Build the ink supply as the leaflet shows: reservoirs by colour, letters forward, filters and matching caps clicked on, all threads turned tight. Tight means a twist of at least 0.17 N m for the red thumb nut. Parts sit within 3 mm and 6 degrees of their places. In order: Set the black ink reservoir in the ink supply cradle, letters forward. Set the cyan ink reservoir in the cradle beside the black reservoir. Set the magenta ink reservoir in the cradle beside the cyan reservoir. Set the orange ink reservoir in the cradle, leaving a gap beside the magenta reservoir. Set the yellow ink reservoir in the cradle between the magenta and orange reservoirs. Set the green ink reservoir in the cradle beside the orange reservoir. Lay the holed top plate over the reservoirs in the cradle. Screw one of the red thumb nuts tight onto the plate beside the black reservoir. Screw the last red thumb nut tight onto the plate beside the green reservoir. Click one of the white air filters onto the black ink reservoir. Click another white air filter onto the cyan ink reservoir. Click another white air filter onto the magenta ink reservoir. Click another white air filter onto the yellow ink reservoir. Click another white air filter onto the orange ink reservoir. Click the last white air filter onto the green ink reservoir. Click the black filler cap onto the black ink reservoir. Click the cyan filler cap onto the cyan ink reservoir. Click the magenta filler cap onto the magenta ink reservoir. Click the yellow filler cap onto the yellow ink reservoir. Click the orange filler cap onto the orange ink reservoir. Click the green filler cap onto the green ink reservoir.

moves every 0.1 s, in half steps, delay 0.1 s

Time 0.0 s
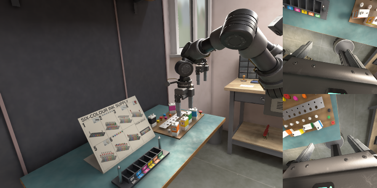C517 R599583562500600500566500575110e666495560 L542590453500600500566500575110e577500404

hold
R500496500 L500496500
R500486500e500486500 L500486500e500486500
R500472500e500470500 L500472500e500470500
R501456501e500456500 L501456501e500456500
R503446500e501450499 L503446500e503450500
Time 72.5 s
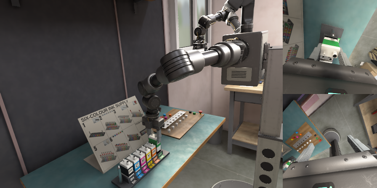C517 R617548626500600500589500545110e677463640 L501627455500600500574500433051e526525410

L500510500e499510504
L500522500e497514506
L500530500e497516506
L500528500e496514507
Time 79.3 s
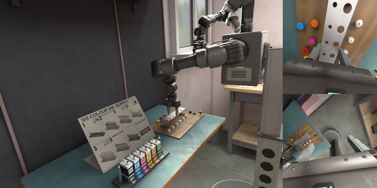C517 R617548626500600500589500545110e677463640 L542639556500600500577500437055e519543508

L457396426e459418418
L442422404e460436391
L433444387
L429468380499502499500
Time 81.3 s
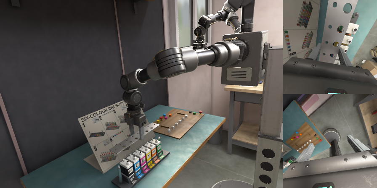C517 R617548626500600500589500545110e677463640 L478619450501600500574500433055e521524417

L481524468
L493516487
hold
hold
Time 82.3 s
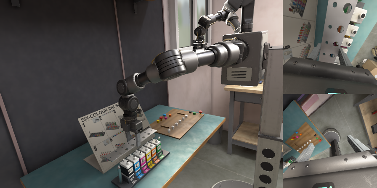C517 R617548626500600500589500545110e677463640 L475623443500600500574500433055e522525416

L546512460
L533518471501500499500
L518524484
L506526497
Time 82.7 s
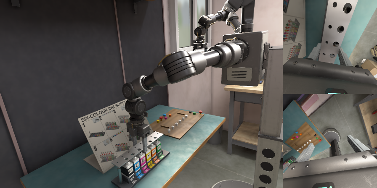C517 R617548626500600500589500545110e677463640 L483626436500600500574500433055e528527408

L501524501
L499514501
hold
L501500499
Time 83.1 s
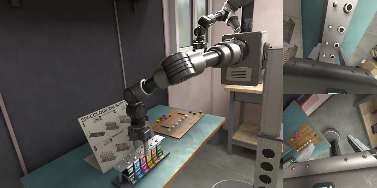C517 R617548626500600500589500545110e677463640 L483631436501600500574500433055e527528408

hold
hold
L500502500500500500513
hold
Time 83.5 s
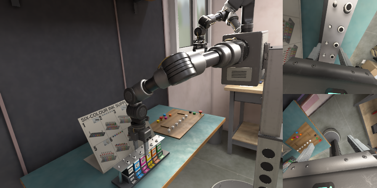C517 R617548626500600500589500545110e677463640 L484631435500600500574500433055e527528408

hold
hold
L500498500
hold
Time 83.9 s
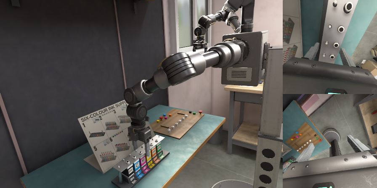C517 R617548626500600500589500545110e677463640 L483631435500600500574500433068e527528408

L501488501
L501472501
L502460507
L505458515
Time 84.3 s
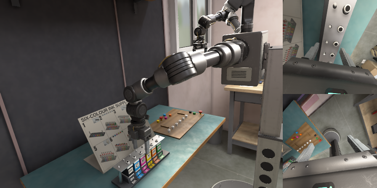C517 R617548626500600500589500545110e677463640 L484628436500600500574500433068e528528407

L511460535500498500491
L516462559500496500500
L524468586500496500480
Re500500500 L530476611500496500500e466482545
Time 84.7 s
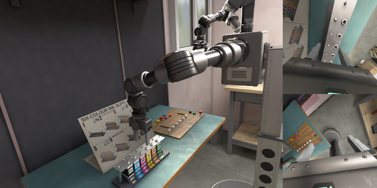C517 R617548626500600500589500545110e677463640 L486620443500600500575500434052e528526407

L536484628500494500490
L536490633499492499500
L539496636499492499500
L539500636501492499500
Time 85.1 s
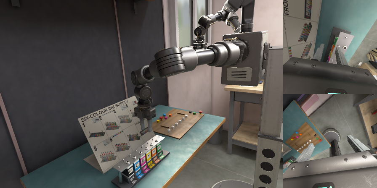C517 R617548626500600500589500545110e677463640 L493617467500600500578500437038e521523417

L539500636501492499500
L539500633501492499500e459494610
L538498635500492500500
L538498635500492500500
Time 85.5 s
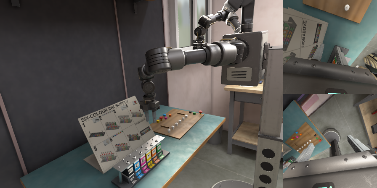C517 R617548626500600500589500545110e677463640 L500617494500600500581500442038e512523437

L538500632500492500500
L536500628503492500500
L536500625503492500500e494502618
Re500502500 L538500626500492500500e502500626
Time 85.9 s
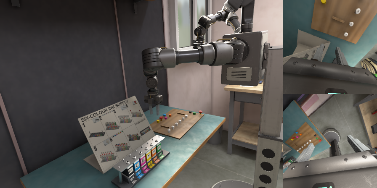C517 R617548626500600500589500545110e677463640 L508617519500600500584500446038e508523461

L538506632500494500500e511506634
L539520630500494500500e521520630
L535530629501494501500
L535556618500492500500
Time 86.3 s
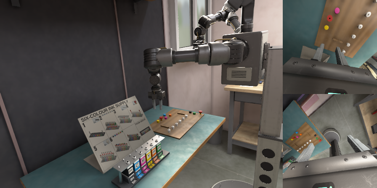C517 R617548626500600500589500545110e677463640 L515619544500600500587500450038e509524486

L527572594
L519584565500496500500
L509576534501496501500
L505562515
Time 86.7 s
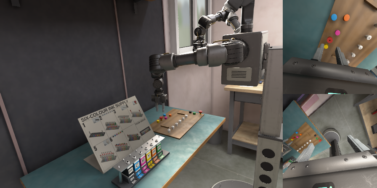C517 R617548627500600500589500545110e677463640 L520631560501600499588499453038e517534506

L500538503
L499518499
hold
hold
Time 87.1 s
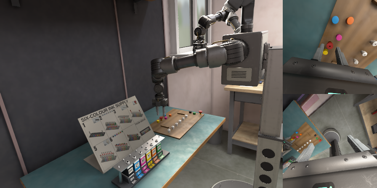C517 R617548626500600500589500545110e677463640 L521640562500600500589500454038e519541509

hold
L499518499
L500534497
L500542497
L500534500500500500496
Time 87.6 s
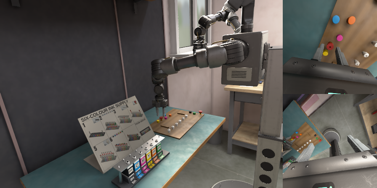C517 R617548626500600500589500545110e677463640 L520643562500600500589500454038e520543509

L501522501
hold
hold
L500498500500500500480
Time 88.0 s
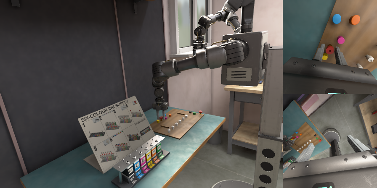C517 R617548626500600500589500545110e677463640 L521648562500600500589500454034e521546510

hold
L499500499
hold
L500496500
L500476500500496500500e494478497
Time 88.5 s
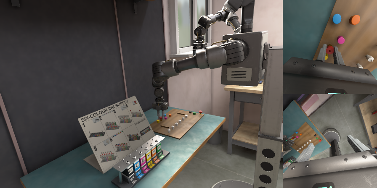C517 R617548626500600500589500545110e677463640 L520648562500600500589500454023e521546510

L500450497500490500500
L495418490500478500500
L492396479500466500500
L485386458500456500500e466432443
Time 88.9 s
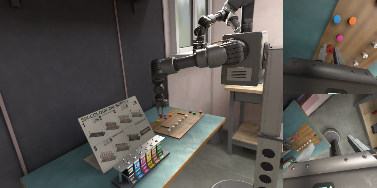C517 R617548626500600500589500545110e677463640 L520639561500600500592500460023e518540508

L475388436500448500500e464418427
Re501500501 L465408409499442499500e466410410
L456430390499438499500e470424395
L454458377499434499500e474456379
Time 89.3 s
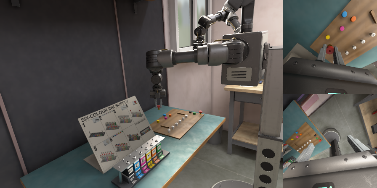C517 R617548626500600500589500545110e677463640 L516618550499600501600501492023e512525495

L451476371499432499500
L451490371499430499500
L451496377500432500500
L454500380500430500500
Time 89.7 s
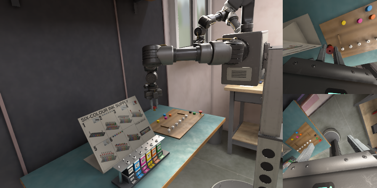C517 R617548626500600500589500545110e677463640 L506612526500600500593500536023e508520471

L451500377500428500500e512502388
L451500374500424500500
L450500370500422500500
L449500367500422500500
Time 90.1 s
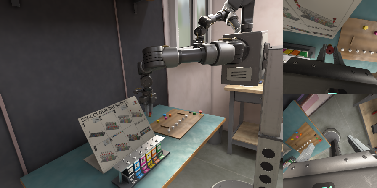C517 R617548626500600500589500545110e677463640 L497612503500600500566500575023e509521448

L450500370500422500500
L450500370499422501500
L450500370497422500500e533502427
L450500370497426500500e531500435
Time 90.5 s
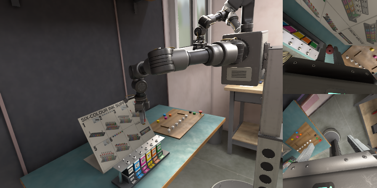C517 R617548626500600500589500545110e677463640 L487612478500600501519499598023e515523428

L448498371500428500500e531502444
L448500369500428500500e527506451
L450500370499430501500e522506463
L450500370499434501500e515506476
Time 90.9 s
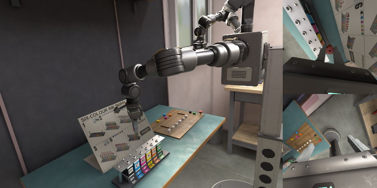C517 R617548626500600500589500545110e677463640 L477612453501600501470500595023e521524417

L448502371499438501500e507506490
L450504373499442501500
L451508377499448501500
L456512390499456499500
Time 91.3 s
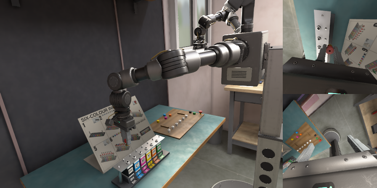C517 R617548626500600500589500545110e677463640 L467613428500600501433500574023e523525414

L462518406499464499500
L471522440499476501500
L482524467497486503500
L493518487
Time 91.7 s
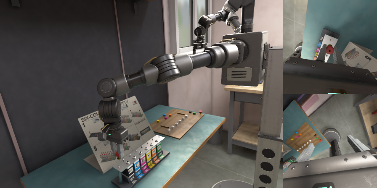C517 R617548626500600500589500545110e677463640 L459616409501600501416500554023e516531426

hold
hold
hold
L499500501
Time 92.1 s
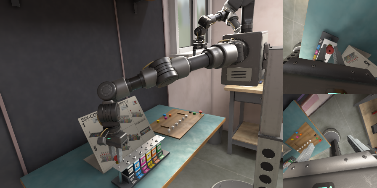C517 R617548626500600500589500545110e677463640 L459618407500600500415500552023e515534429

hold
hold
hold
L504508504
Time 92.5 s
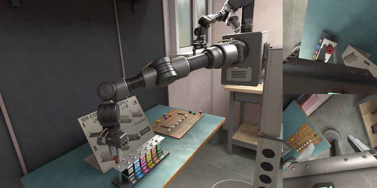C517 R617548626500600500589500545110e677463640 L458618407500600500415500552023e515534430

L504518507
L504524507
L502524504
L500520500
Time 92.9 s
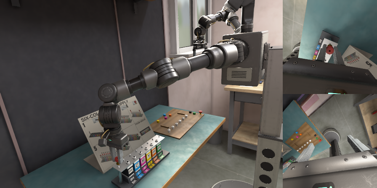C517 R617548626500600500589500545110e677463640 L459621408500600500415500552023e516535428

L500518500
L500512500
hold
hold
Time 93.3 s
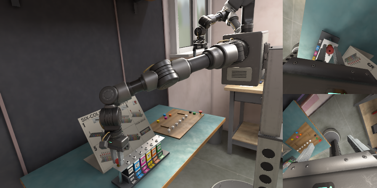C517 R618548627500600500589500545110e677463640 L459623408499600500415499552023e516537429

hold
L500508500
L500504500
L500502500
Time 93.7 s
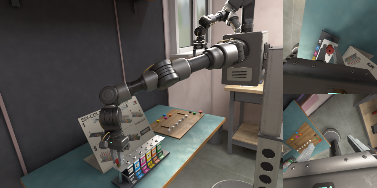C517 R617548626500600500589500545110e677463640 L459623408499600500415500552023e516537429

hold
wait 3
L500504500
L500506500
hold
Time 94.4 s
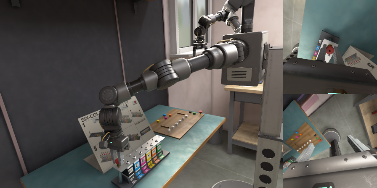C517 R617548626500600500589500545110e677463640 L459623408500600500415500552023e516536429

hold
hold
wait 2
L501506499
hold
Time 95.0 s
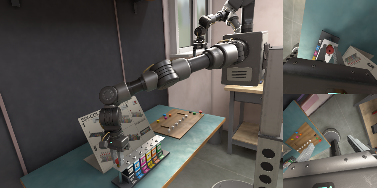C517 R617548626500600500589500545110e677463640 L459623408500600500415500552023e516537429

L499506499
hold
L497506500
hold
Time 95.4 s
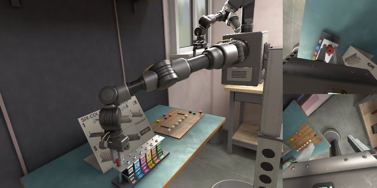C517 R617548626500600500589500545110e677463640 L459623408500600500415500552023e515537430

L499506501
L500506503
hold
hold
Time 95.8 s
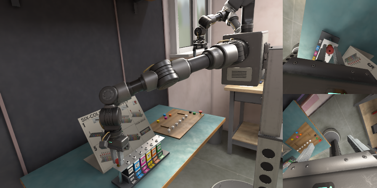C517 R617548626500600500589500545110e677463640 L459623408500600500415500552023e515537429

L501508501
L504506501
hold
L503506500
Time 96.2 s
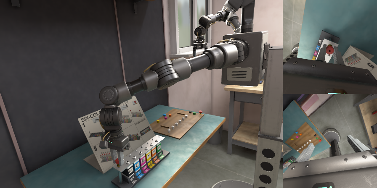C517 R617548626500600500589500545110e677463640 L459623409499600500415500552023e516536428

L501506496
hold
L500506494
L498506493
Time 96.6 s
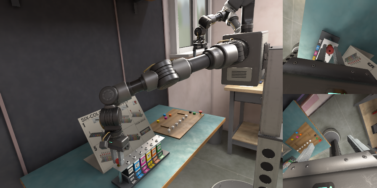C517 R617548627500600500589500545110e677463640 L459623409500600500415499552023e516536428

L497506492
L496506493
L496508496
L494508500
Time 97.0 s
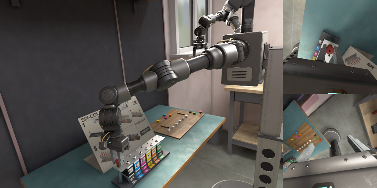C517 R617548626500600500589500545110e677463640 L459623408500600500415500552023e515537431

L499506499
L500502497
L503500497
L503502497
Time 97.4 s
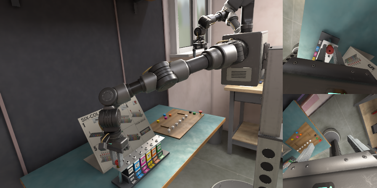C517 R617548626500600500589500545110e677463640 L459624408500600500415500552023e515538431

L501506499
L500508497
L500510500
L500512500501500499500
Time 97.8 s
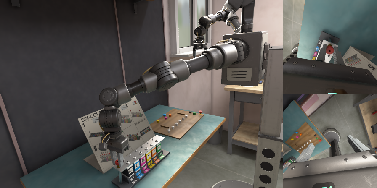C517 R617548626500600500589500545110e677463640 L459624408500600500415500552023e515539431

hold
L499510499
hold
hold
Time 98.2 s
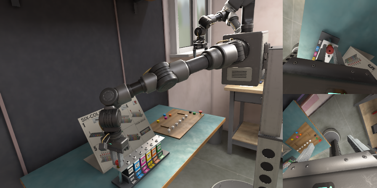C517 R617548627500600500589500545110e677463640 L459624408500600500415500552023e515540433

L499508499499500499500
L497504497500500500500
hold
hold
hold
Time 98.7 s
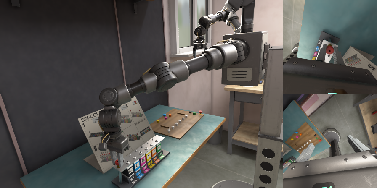C517 R617548626500600500589500545110e677463640 L459624408500600500415500552023e515539433

hold
L497504497500548500500
L496504499500598500500
L496504499500628500500
L499506499500634500500
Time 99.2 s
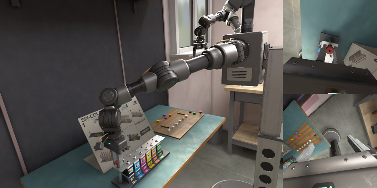C517 R617548627500600500589500545110e677463640 L459624408500600500432500574023e515538431

L499506499501632501500e507488484
L497506497501634501500e504496493
L497506497500632500500e501502501
L497506497501634501500e501502499
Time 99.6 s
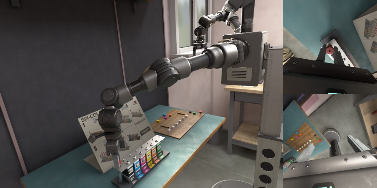C517 R617548627500600500589500545110e677463640 L459624408500600500513500599023e516535428

L498506496501634501500e501502496
L498506496501628501500e501502496
L497506494500602500500
L497506494500572500500e499502501
